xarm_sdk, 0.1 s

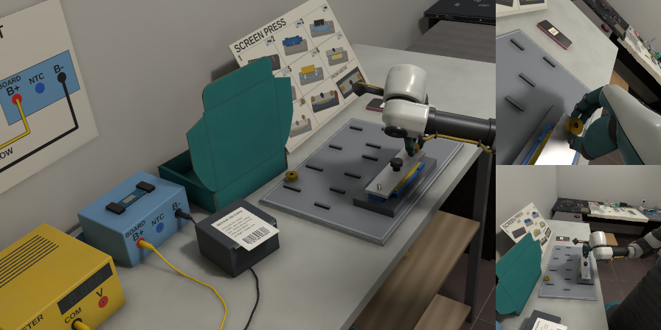R 348 -407 68, 0 0 -100, -26 -97 0, 20, tips 13 29 124, 23 65 124, 6 63 124, -10 43 56, -22 41 51. Base. Camera 281 760 771, 31 -79 -53, -95 -29 -12
arm.set_servo_cartesian([348.1, -407.3, 68.2, 180.0, -0.2, -15.2])
arm.set_gripper_position(177)
arm.move_thumb(12.9, 29.2, 123.8)
arm.move_index(23.2, 65.1, 124.5)
arm.move_middle(5.6, 63.5, 124.2)
arm.move_ring(-9.9, 42.9, 55.8)
arm.move_little(-21.7, 41.4, 51.2)
base.move(0.0, 0.0, 0.0)

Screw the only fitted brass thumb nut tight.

arm.set_servo_cartesian([348.6, -409.1, 68.4, 179.9, -0.1, -14.8])
arm.set_gripper_position(48)
arm.move_thumb(14.8, 35.2, 122.3)
arm.move_index(23.2, 63.1, 124.0)
arm.move_middle(5.6, 61.9, 124.2)
arm.move_ring(-10.0, 43.2, 55.4)
arm.move_little(-21.2, 40.7, 52.0)
